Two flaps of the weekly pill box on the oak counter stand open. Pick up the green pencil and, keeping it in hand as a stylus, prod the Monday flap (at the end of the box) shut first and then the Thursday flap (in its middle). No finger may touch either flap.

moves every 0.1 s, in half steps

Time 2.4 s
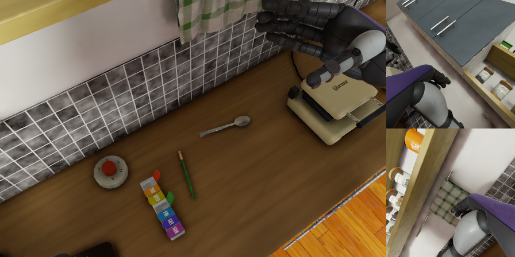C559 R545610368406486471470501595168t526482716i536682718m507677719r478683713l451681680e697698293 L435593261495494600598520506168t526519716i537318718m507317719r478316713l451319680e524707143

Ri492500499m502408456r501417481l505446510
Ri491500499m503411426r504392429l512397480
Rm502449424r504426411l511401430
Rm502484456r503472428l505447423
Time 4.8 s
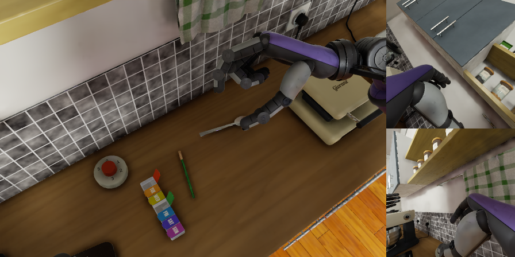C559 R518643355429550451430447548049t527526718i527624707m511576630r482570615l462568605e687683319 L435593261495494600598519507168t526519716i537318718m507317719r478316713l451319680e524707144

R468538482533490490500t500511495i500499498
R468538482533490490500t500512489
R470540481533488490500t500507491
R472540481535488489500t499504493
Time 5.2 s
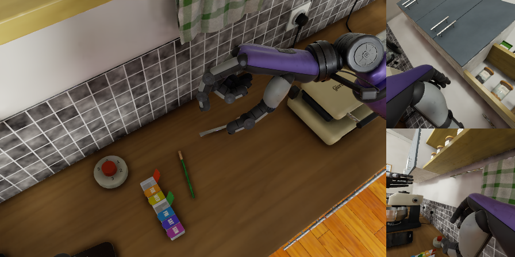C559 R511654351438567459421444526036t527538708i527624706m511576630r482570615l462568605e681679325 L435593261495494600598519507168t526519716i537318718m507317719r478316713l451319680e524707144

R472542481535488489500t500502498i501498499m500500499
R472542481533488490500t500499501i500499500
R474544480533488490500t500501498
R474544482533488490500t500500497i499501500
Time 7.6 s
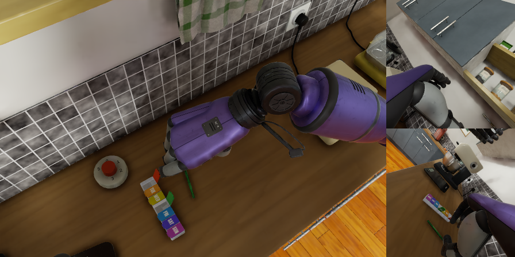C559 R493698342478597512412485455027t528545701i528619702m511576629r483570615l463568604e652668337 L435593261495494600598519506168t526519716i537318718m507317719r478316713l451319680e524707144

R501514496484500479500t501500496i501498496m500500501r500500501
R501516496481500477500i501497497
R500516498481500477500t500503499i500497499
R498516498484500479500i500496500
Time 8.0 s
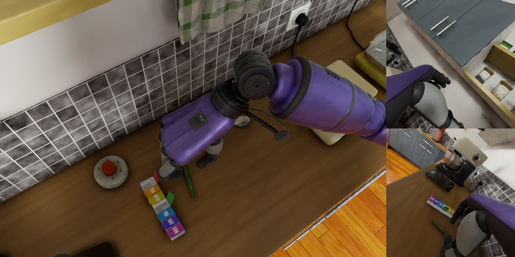C559 R494703340495600497411494455023t529547696i529616698m511576630r483570616l463568605e640664339 L435593261495494600598519507168t526519716i537318718m507317719r478316713l451319680e524707144

R498514498486502482500t500502500
R498512498489502486500t501502500i500498500
R500512498494500491500t501503500
R500514498497500496500
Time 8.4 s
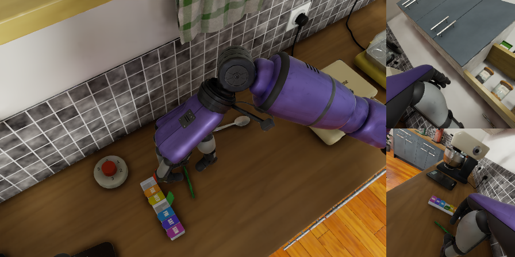C559 R494706340506599489411500455019t529549696i529614698m511576630r483570616l463568605e631662338 L435593261495494600598519507168t526519716i537318718m507317719r478316713l451319680e524707144

R500510498
R502502498
hold
hold
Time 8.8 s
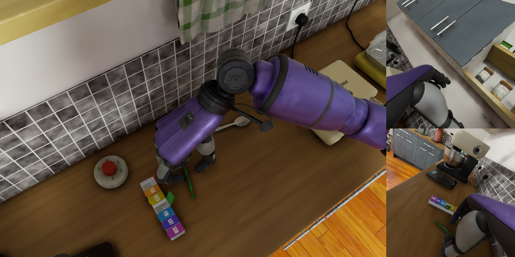C559 R494707339505599489411500455019t529550696i529614698m511576630r483570616l463568605e631663338 L435593261495494600598520506168t526519716i537318718m507317719r478316713l451319680e524707143

hold
hold
hold
R504496499
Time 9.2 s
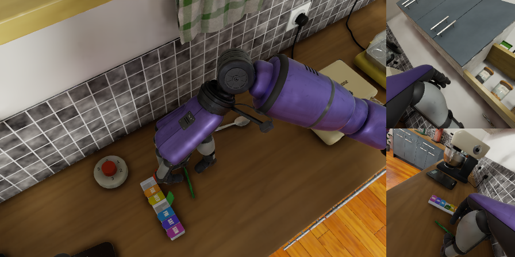C559 R494707339505599489410500455019t529550696i529614698m511576630r483570616l463568605e631663338 L435593261495494600598520506168t526519716i537318718m507317719r478316713l451319680e524707143

hold
hold
hold
Rt500501500i500498500
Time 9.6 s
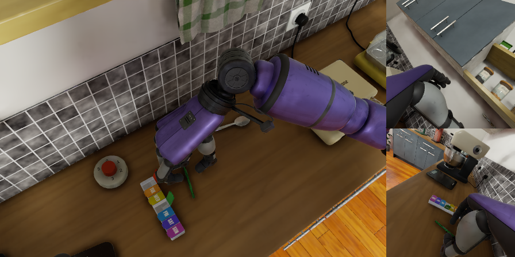C559 R494707340505599489410500455019t529550696i529614698m511576630r483570616l463568605e631663338 L435593261495494600598520506168t526519716i537318718m507317719r478316713l451319680e524707143

R499498496t500505500i501494500
R497500494
R497504493502500498500i501495500
R497504493t500503500
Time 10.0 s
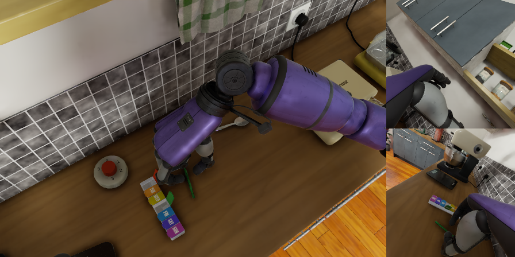C559 R493708339506599489411501455011t530555696i531608699m511576630r483570616l463568605e630663338 L435593261495494600598520506168t526519716i537318718m507317719r478316713l451319680e524707143

R497504494
R499506496t500499499i500498499m500500499
R502508498i500499499m499500500
R502510498t500501500
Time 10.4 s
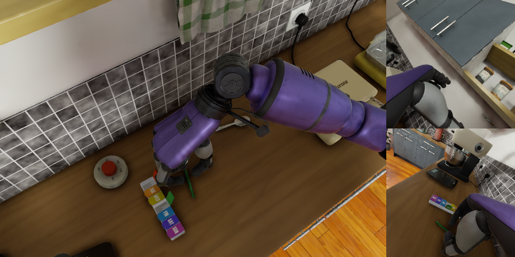C559 R493710338506599489411501455010t530555695i531607698m511576630r483570616l463568605e630663337 L435593261495494600598520506168t526519716i537318718m507317719r478316713l451319680e524707143

R502510500i499500500
R502510500
R502508498
R504508497
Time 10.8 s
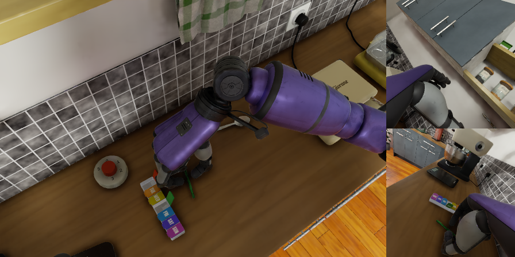C559 R493712338506599489411501455008t530557696i530607698m510576630r483570616l463568605e630664337 L435593261495494600598520506168t526519716i537318718m507317719r478316713l451319680e524707143

R504508497i501500500
R502508500
R502508500
R502510498
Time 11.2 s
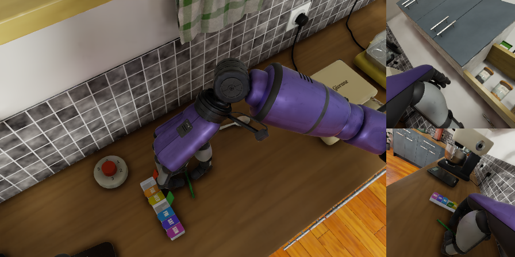C559 R492714338506599489411501455008t530558696i532606697m510576630r483570616l463568605e630665336 L435593261495494600598520506168t526519716i537318718m507317719r478316713l451319680e524707143

R504498497i499501501
Rt499500500
L502498498
Ri499501501
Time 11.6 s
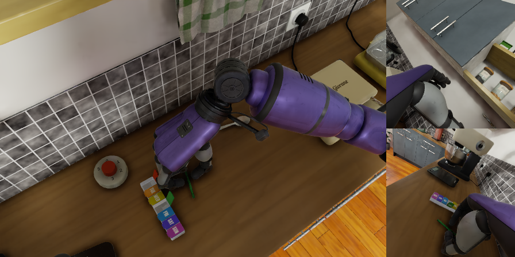C559 R493714338506599489410501455008t529558696i531607698m510576630r483570616l463568605e631665336 L435593261495494600598520506168t526519716i537318718m507317719r478316713l451319680e524707143

hold
Rm499500500
R502498500i501500500
R502496500t500503499i501497499m499500498r500500498l500500498
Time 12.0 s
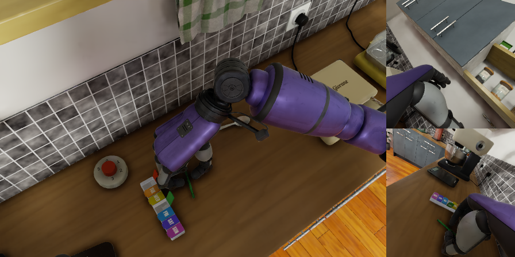C559 R493714338506599489411501455008t529558695i531607698m510576630r483570616l463568605e631665336 L435593261495494600598520506168t526519716i537318718m507317719r478316713l451319680e524707143

Rt501506499i502495498m499499494r500500495l501500495
Rt501508498i502492497r500500495l501501495
Rt501508498i502493497m500500494r500500495l502501496
Rt500501501i500499502m500501505r500500504l500500504
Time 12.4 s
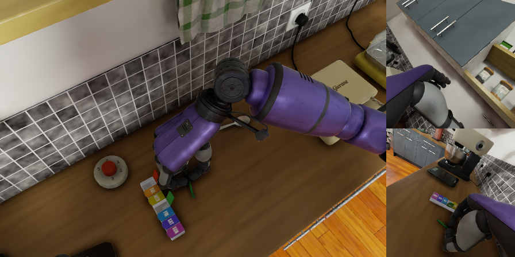C559 R493713338506599489411501455000t530565694i534599695m509575624r483570610l463569599e630665336 L435593261495494600598520506168t526519716i537318718m507317719r478316713l451319680e524707143

Rt499499502i499500503l500499505
Rt499499502i499500503
R502496498t499503501i499496501
Rt500504500i500495500
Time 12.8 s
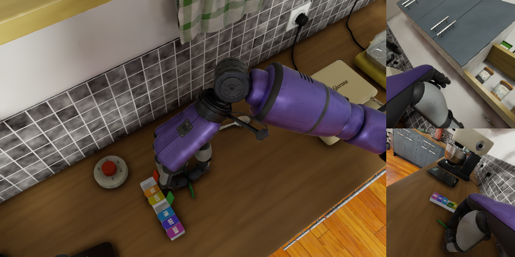C559 R493713338506599489411501455000t529566696i533598699m509576629r483570615l463568604e630665336 L435593261495494600598520506168t526519716i537318718m507317719r478316713l451319680e524707143

Rt500505500i500495500
Rt500504500i501494500
R502498500t500500499i500498499
Rt500503498i500496497m501500498r500501498l500501498
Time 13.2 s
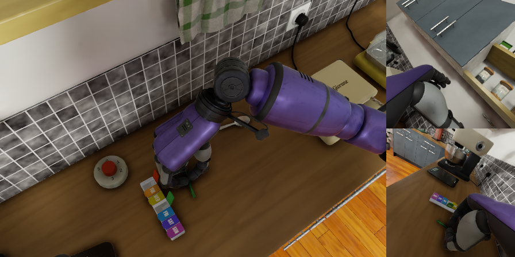C559 R493713338506599489410501455000t529568696i533595699m509576629r483570615l463568604e630665336 L435593261495494600598520506168t526519716i537318718m507317719r478316713l451319680e524707143

Rt501507496i501493495m501499494r500500495l501501495
Rt501509497i501492496r500500495
Rm501500494r500500495l502501496
R504488501t501509497i500492496m501500494r500501495l501501496
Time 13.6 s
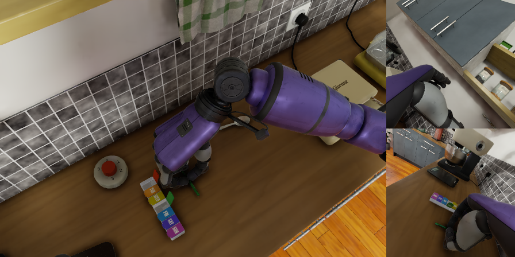C559 R493713338506599489410501455000t529570695i533595698m510575623r483570610l463569599e630665336 L435593261495494600598520506168t526519716i537318718m507317719r478316713l451319680e524707143

R509472502m501500495r500501495l501501496
R511450506505502505500i501490495m500500495r499501495l500501496
R510434510512504512500i501490495m500500495r499501495l500501496
R500428512517504517500m500500495r499501495l500501496
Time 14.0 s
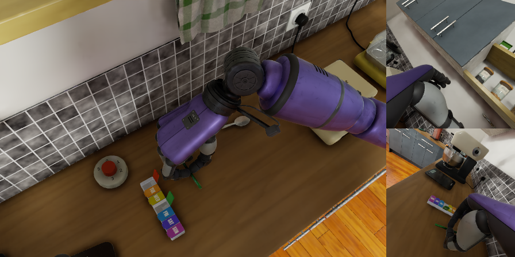C559 R494702341500600496410498457000t528570696i532595698m511576615r483571603l463571593e635663339 L435593261495494600598520506168t526519716i537318718m507317719r478316713l451319680e523707143

R485432515522506520500t503509496m500501495r500501495l500501496
R468444514524506522500
R458456514525506524500m500502497r500502498l500501497
R454468513527506523500
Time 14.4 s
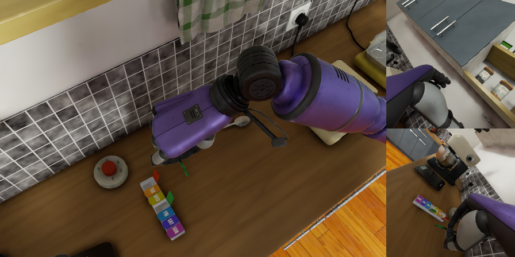C559 R487691345485598513408491461000t528570696i532595698m511577611r483572599l462572590e639662340 L435593261495494600598520506168t526519716i537318718m507317719r478316713l451319680e523707143

R453472511527506525500m500502498r499503499l500501499
R457476508525506524500
R464480505520504521500
R476486502515502515500
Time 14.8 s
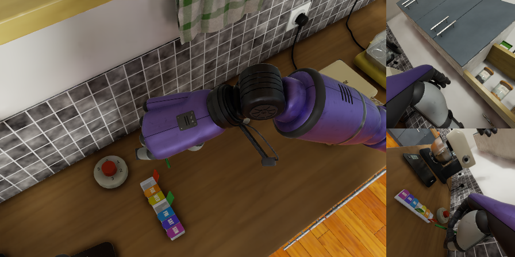C559 R476685349472591531408484463000t528570696i532595698m511579609r482574598l461573589e639665338 L435593261495494600598520506168t526519716i537318718m507317719r478316713l451319680e524707143

R490494500
hold
hold
hold
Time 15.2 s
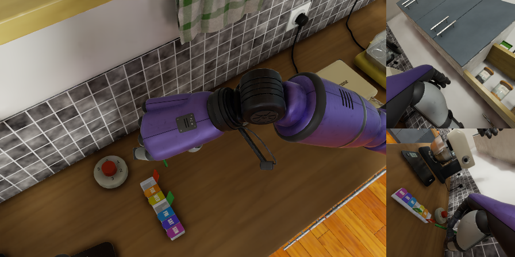C559 R474685349469589534409482463000t528570696i532595698m511579609r482574598l461573589e640666337 L435593261495494600598520506168t526519716i537318718m507317719r478316713l451319680e524707143

R502498498500500502500
R502500498
R494516499
R486532501
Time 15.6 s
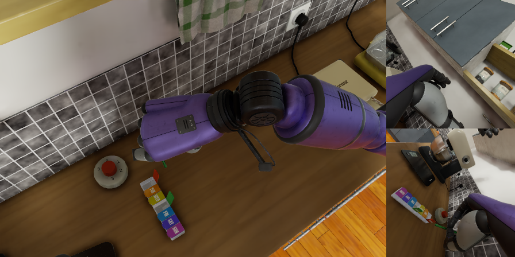C559 R473687349468589534409482463000t528570696i532595698m511579609r482574598l461573589e640667337 L435593261495494600598520506168t526519716i537318718m507317719r478316713l451319680e524707143

R484540501
R484530499
R484510493
R481494485
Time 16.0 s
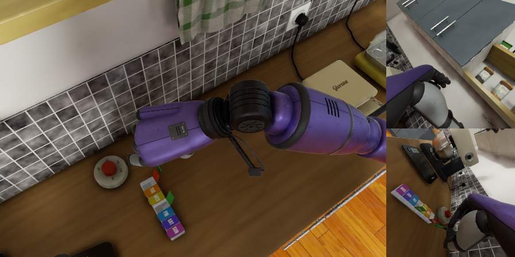C559 R469693349468589534409482463000t528570696i532595698m511579609r482574598l461573589e637669334 L435593261495494600598520506168t526519716i537318718m507317719r478316713l451319680e524707143

R476490482
R474494480
R476500480
R478504482
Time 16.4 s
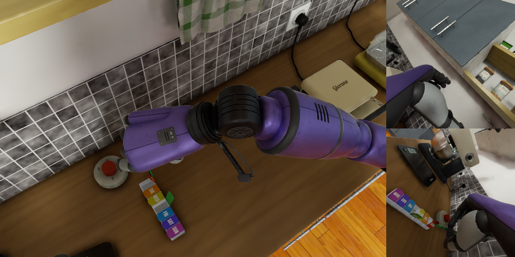C559 R463692345469589534409482463000t528570696i532595698m511579609r482574598l461573589e631670333 L435593261495494600598519506168t526519716i537318718m507317719r478316713l451319680e524707143

R481510485
R483514487
R488518488
R490520490
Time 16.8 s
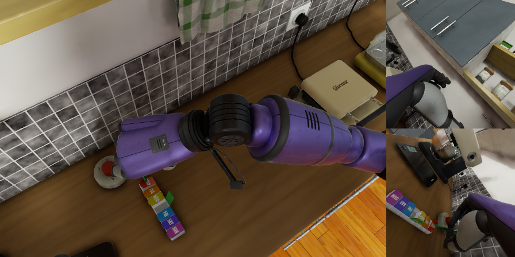C559 R459696343469589534409482463000t528570696i532595698m511579609r482574598l461573589e627671331 L435593261495494600598519506168t526519716i537318718m507317719r478316713l451319680e524707143

R495516493
R497510494
R502504498
hold
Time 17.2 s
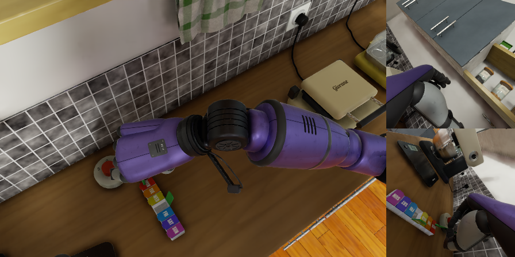C559 R458699342468588534409482463000t528570696i532595698m511579609r482574598l461573589e627672330 L435593261495494600598520506168t526519716i537318718m507317719r478316713l451319680e524707143

hold
hold
R515484493
R535472489
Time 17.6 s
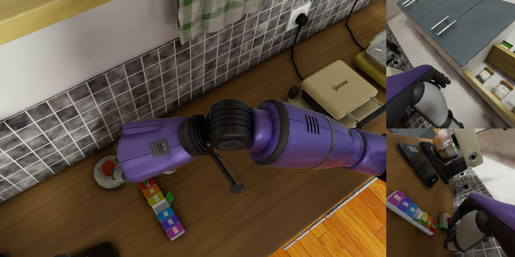C559 R461697341468588534409481463000t528570696i532595698m511579609r482574598l461573589e628672330 L435593261495494600598519506168t526519716i537318718m507317719r478316713l451319680e524707143

R558470493
R571480497
R571492487
R562500474
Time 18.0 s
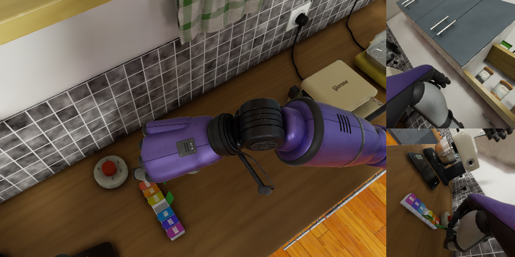C559 R475693339467588534409480463000t528570696i532595698m511579609r482574598l461573589e641673333 L435593261495494600598520506168t526519716i537318718m507317719r478316713l451319680e523707143

R546502465
R526498467
R503494475
R486492480 L502498500
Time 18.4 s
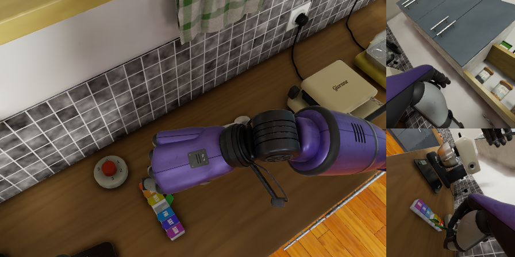C559 R479693333467588535409480463000t528570696i532595698m511579609r482574598l461573589e647674332 L435593261495494600598520506168t526519716i537318718m507317719r478316713l451319680e523707143

R476490482
R474492480
R476498480
R478506482
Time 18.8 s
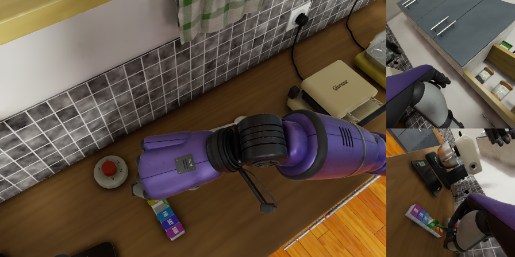C559 R473693329469589534409482463000t528570696i532595698m511579609r482574598l461573589e639674331 L435593261495494600598519506168t526519716i537318718m507317719r478316713l451319680e524707144

R479510484
R483514485
R488518488
R490520490
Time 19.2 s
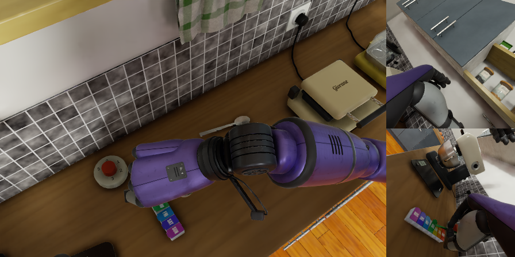C559 R469697327469589534409482463000t528570696i532595698m511579609r482574598l461573589e635676328 L435593261495494600598520506168t526519716i537318718m507317719r478316713l451319680e524707144

R495516493
R497510496
R502504498
hold
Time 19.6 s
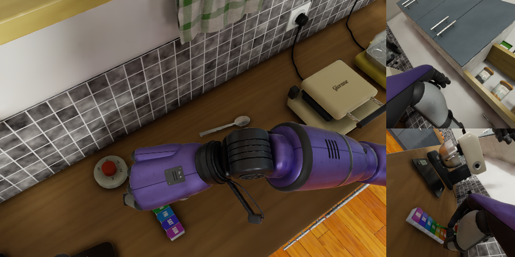C559 R468699326468588534409482463000t528570696i532595698m511579609r482574598l461573589e635678327 L435593261495494600598520506168t526519716i537318718m507317719r478316713l451319680e524707143

hold
hold
R509488504497500496500
R518476509493502493500i502491496r500501499
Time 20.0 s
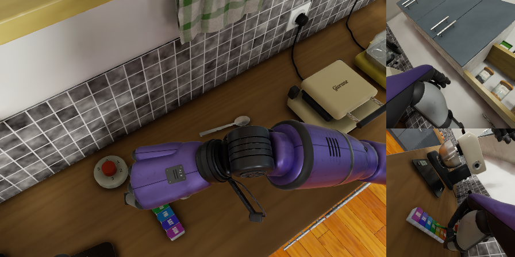C559 R469698327470589533409483464000t528570696i532595698m511579609r482574598l461573589e635677328 L435593261495494600598520506168t526519716i537318718m507317719r478316713l451319680e524707143

R528476519486502488500
R537486526477504484500
R542496531472504483500
R547504532472504481500
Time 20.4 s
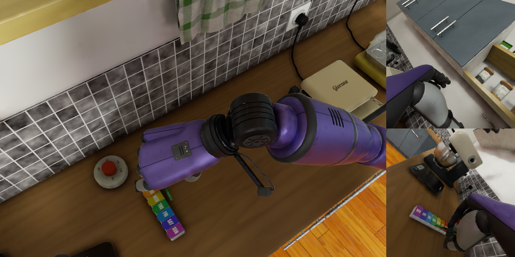C559 R478696331481596518406487468000t528570696i532594699m511579609r483575598l461573589e636672332 L435593261495494600598520506168t526519716i537318718m507317719r478316713l451319680e524707143

R551510533474506479500
R551516531474506479500
R548520530474506479500
R546526526474504480500
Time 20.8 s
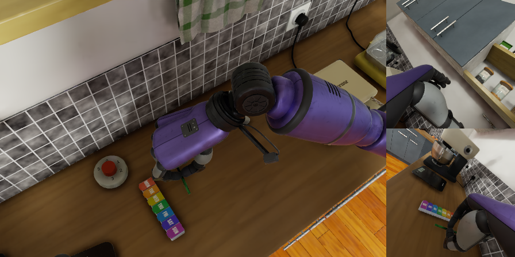C559 R490701337496600498404495473000t528570696i532594699m511579609r483575598l461573589e637668336 L435593261495494600598520506168t526519716i537318718m507317719r478316713l451319680e524707143

R537532522478504482500
R527538515483504483500
R518538507488504488500
R511536504493502493500
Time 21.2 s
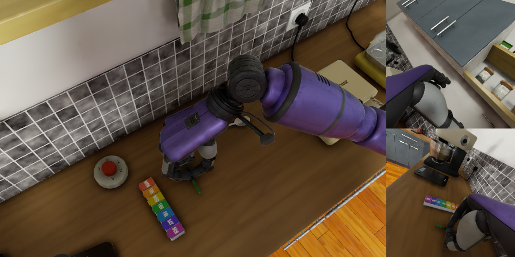C559 R495709339505599485403501475000t529570696i532594699m511579609r483575598l461573589e637667336 L435593261495494600598519506168t526519716i537318718m507317719r478316713l451319680e524707144

R506528501499502496500
R502520500
R502510498
hold
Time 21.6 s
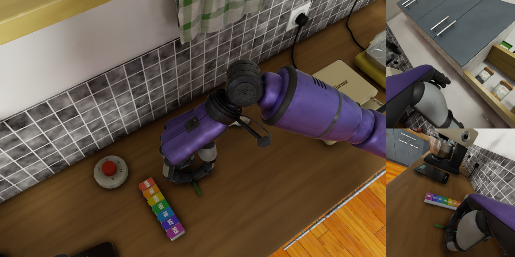C559 R496713339506599485403503476000t529569696i532594699m511579609r483575598l461573589e637669335 L435593261495494600598520506168t526519716i537318718m507317719r478316713l451319680e524707143

hold
Rt502507497i501494497
Rt501502499i500498499
Rt500499500i500501500
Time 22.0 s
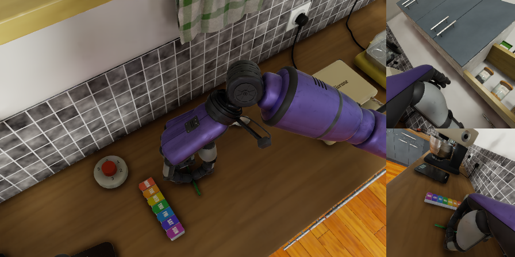C559 R496713339506599485403503476000t529569696i532594699m511579609r483575598l461573589e637669335 L435593261495494600598520506168t526519716i537318718m507317719r478316713l451319680e524707143

Rt500498500i500502500
Rt500496500i500504500
Rt500495500i499505500
Rt500493500i498508500m500498509r500497507l501497506
